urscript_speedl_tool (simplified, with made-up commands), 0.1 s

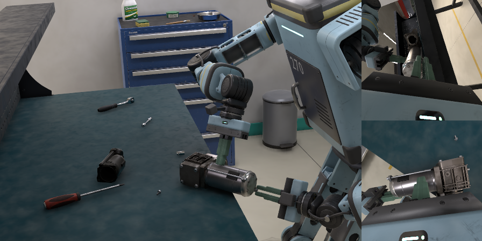R 80 612 1331, -26 90 -35, -82 -2 57, 0. L 188 695 1299, -81 -1 59, -28 88 -37, 7. Base. Camera 697, -2 34 94, 100 5 0

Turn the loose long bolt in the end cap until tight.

right: speedl(in_tool([0.000, 0.000, 0.000, 0.00, 0.00, 0.00]), a=5)
right: rq_move(255)
left: speedl(in_tool([0.002, 0.007, 0.000, 0.00, 0.02, 2.14]), a=5)
left: rq_move(255)
set_base([0.000, 0.000, 0.00])
